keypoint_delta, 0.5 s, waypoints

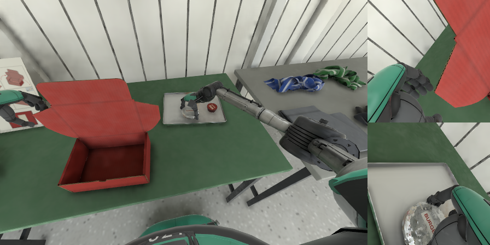R 38 540 521, 0 100 0, -68 0 73, 91, tips 15 -8 124, 23 100 126, 6 97 125, -10 40 66, -22 39 60. L -491 367 324, 6 99 15, -30 16 -94, 41, tips 15 -19 124, 21 -75 125, 4 -75 125, -13 -75 122, -27 -78 109. Base. Head -11 46. Camera 559, 1 77 64, 100 -2 0

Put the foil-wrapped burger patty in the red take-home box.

R500500500485500516515500484t501518502i500495501m500491500r500500495l502500494 L500500500499501496501499504t500500500i500500500m500500500r500500500l500500500 B500500500
